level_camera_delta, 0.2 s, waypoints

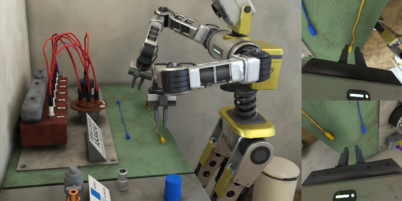R -46 511 1543, -24 90 37, -97 -25 0, 20. L 65 557 1216, 5 95 -32, 98 1 19, 20. Base. Camera 608, 2 35 94, 100 -4 0

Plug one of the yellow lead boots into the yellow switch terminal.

R522519493511489490500 L502503497498501499500 B500500500
